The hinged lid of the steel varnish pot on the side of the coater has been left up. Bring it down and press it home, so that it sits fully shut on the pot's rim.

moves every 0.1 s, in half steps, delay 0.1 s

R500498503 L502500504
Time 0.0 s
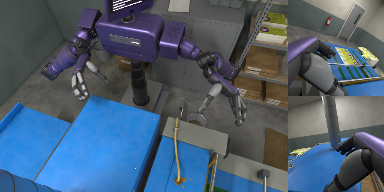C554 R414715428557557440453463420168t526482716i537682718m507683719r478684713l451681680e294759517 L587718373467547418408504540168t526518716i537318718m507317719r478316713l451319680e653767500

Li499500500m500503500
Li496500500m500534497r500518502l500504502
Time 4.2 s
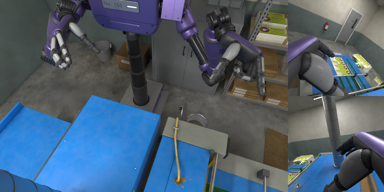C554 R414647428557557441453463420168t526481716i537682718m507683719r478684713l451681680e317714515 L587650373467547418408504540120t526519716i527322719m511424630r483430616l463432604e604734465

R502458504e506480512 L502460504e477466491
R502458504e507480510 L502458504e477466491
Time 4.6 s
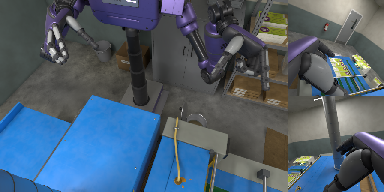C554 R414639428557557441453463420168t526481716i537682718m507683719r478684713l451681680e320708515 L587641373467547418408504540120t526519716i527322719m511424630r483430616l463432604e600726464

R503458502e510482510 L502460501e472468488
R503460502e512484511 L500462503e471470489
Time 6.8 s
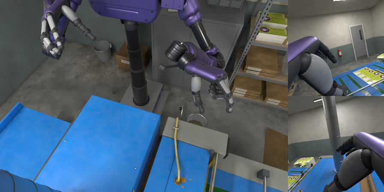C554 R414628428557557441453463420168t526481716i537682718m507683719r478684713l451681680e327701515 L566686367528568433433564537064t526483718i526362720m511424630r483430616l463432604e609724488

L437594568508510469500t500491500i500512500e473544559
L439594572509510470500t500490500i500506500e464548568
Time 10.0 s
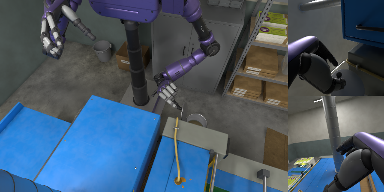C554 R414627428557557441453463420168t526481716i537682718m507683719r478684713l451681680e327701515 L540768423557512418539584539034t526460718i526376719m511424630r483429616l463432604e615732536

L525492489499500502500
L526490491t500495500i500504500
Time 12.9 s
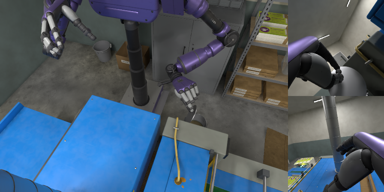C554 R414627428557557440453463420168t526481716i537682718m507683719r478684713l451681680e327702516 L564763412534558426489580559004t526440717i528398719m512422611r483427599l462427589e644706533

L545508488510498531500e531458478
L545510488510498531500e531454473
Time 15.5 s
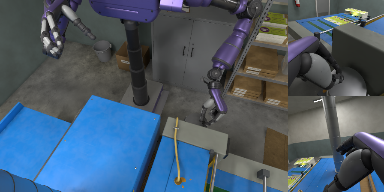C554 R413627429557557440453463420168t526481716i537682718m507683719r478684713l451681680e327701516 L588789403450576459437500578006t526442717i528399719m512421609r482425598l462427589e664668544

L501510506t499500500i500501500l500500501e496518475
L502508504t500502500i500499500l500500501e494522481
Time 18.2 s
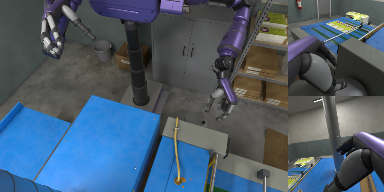C554 R414627428557557441453463420168t526481716i537682718m507683719r478684713l451681680e327701515 L598765405450577459437500577035t526461717i526375719m511424629r483430615l462432604e662664566

hold
hold
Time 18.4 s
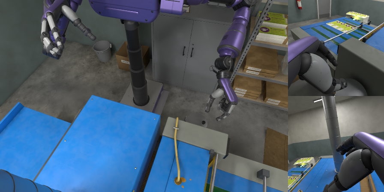C554 R414627428557557441453463420168t526481716i537682718m507683719r478684713l451681680e327701515 L598766405450577459437500578035t526461717i526375719m511424629r483430615l462432604e662664566

hold
hold
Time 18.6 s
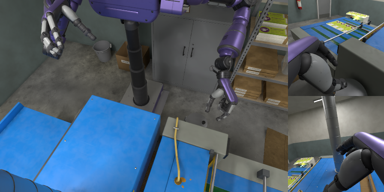C554 R414627428557557441453463420168t526481716i537682718m507683719r478684713l451681680e327701515 L598766405450577460437500578035t526461717i526375719m511424629r483430615l462432604e662664566

hold
hold
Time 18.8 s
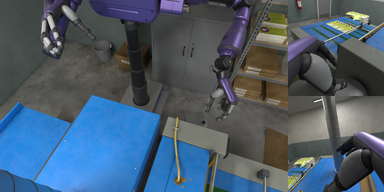C554 R414627428557557441453463420168t526481716i537682718m507683719r478684713l451681680e327701515 L598766405450577460437500578035t526461717i526375719m511424629r483430615l462432604e662664566

done
